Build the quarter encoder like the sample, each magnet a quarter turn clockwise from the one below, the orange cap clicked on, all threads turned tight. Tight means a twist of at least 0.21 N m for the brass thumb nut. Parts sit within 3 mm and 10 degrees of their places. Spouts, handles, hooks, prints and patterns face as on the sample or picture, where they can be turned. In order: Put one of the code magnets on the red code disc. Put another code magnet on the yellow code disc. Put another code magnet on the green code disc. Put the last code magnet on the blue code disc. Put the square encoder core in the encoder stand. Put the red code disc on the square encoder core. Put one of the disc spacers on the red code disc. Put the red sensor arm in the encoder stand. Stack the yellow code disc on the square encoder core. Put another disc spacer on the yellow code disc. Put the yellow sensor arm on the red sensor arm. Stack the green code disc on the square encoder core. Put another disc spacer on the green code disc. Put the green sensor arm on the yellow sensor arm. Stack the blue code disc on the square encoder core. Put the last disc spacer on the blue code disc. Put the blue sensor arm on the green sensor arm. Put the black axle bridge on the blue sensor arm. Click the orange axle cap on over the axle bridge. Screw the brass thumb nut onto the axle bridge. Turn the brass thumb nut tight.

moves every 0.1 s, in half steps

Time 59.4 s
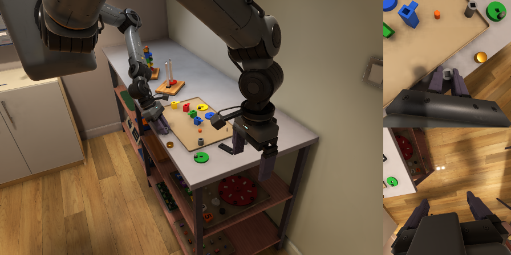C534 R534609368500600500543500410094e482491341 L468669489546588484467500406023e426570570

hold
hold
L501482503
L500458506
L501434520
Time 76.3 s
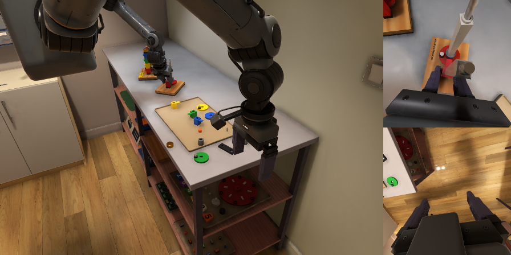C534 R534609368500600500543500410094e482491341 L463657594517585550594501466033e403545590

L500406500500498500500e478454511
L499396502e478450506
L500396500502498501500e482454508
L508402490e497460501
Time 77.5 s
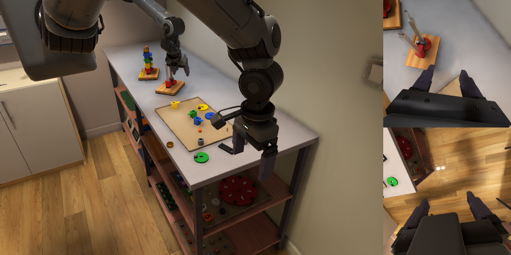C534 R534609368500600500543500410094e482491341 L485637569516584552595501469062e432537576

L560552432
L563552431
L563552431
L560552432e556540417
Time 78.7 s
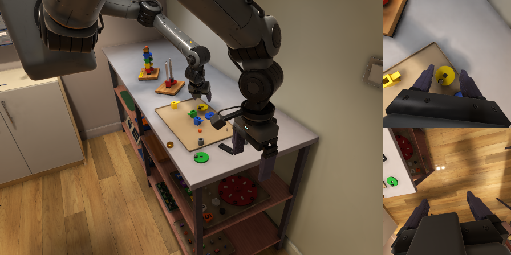C534 R534609368500600500543500410094e482491341 L510657542516584552596500470062e455555544

L499524502
L500536500
L500542500500502500500
L498536499
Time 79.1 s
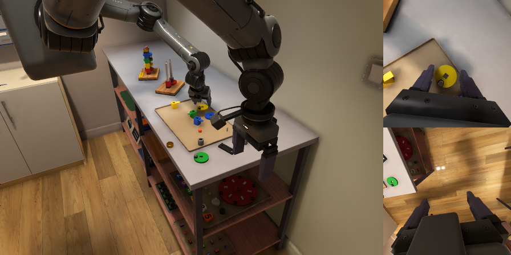C534 R534609368500600500543500410094e482491341 L510665542516584552595500470062e455560542

L500522500
L502510501
hold
hold
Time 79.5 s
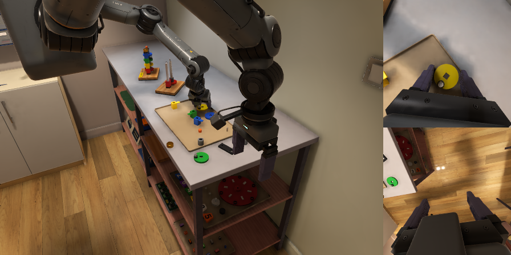C534 R534609368500600500543500410094e482491341 L510668542516584552595500470062e454562541

L500500500500500500460
L500500500500500500460
L500500500500500500460
hold
L500500500500500500490
L500500500500500500490
L500500500500500500490
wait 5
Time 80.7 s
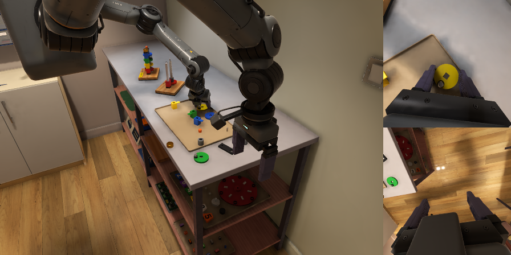C534 R534609368500600500543500410094e482491341 L510668542516584552595500470057e454562541

L500484500500510500500
L501468503500522500500
L501458509500530500500
L498456510500534500500
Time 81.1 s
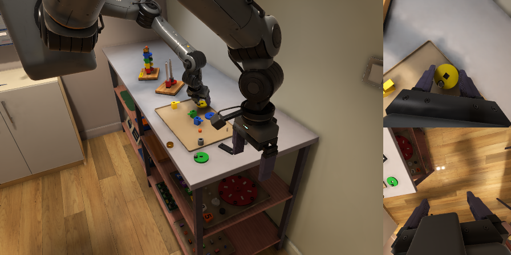C534 R534609368500600500543500410094e482491341 L510662543524584549590500456057e453555548

L495458513500536500500
L491462518500536500500
L486466524500536500500
L483470530500536500500e447466571
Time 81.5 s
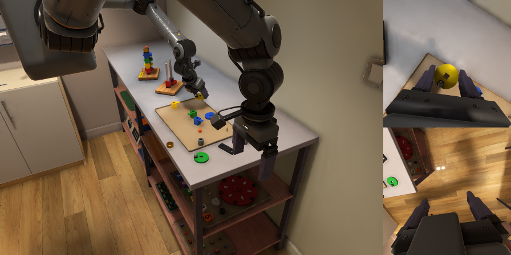C534 R534609368500600500543500410094e482491341 L508653547536584541574500433057e447544561

L482474534498536499500e433476574
L479476537498534499500e427476572
L477476536500536500500e422482565
L477476536500536500500e416486563
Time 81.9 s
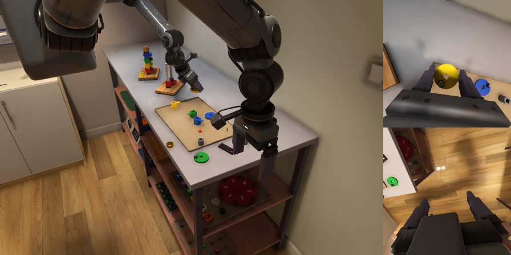C534 R534609368500600500543500410094e482491341 L504648555546584529553500415057e431539577

L476478538500536500500e413490555
L478476538500536500500e413494544
L478476538500536500500e415492539
L473478539500538500500e414498530
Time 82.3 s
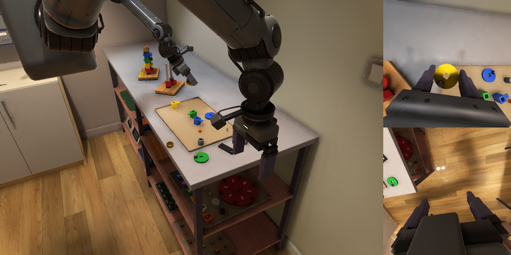C534 R534609368500600500543500410094e482491341 L498642563552584516529500404057e412537587

L474478537500538500500e415500528
L476478538500536500500e424498521
L474478537500536500500e436496513
L474476537501536498500e440494510
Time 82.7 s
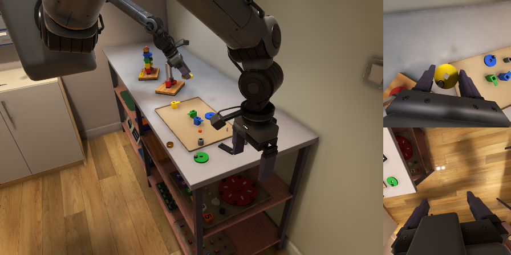C534 R534609368500600500543500410094e482491341 L492637571554584500500500400057e395537592

L474476537500536500500e443498507
L471478538500536500500
L473478539502536501500
L474478537502536501500
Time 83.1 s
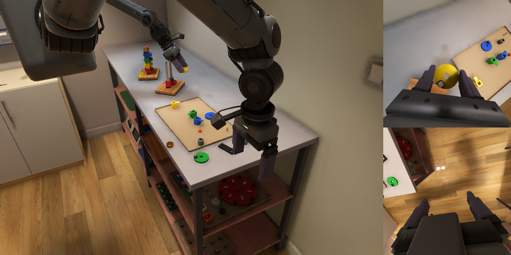C534 R534609368500600500543500410094e482491341 L486632580553584486473500404057e385535593

L474478537500536500500
L471478538500536500500
L471476538500536500500
L471478538499536502500
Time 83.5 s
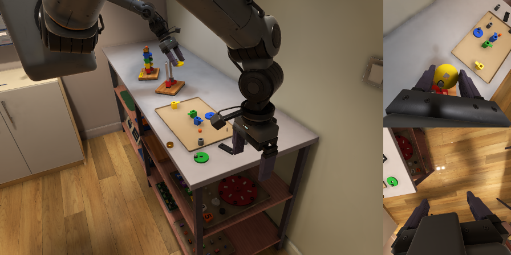C534 R534609368500600500543500410094e482491341 L480627588547584471447501415057e381533593

L471478538499536502500
L471478538500536500500
L470478537502536501500
L470480535502536501500
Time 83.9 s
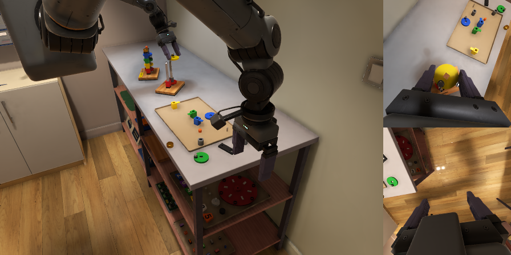C534 R534609368500600500543500410094e482491341 L473622596537584460426500433057e385529593

L474486532500536500500
L477496530500536500500
L486510518500532500500
L493520508502524501500
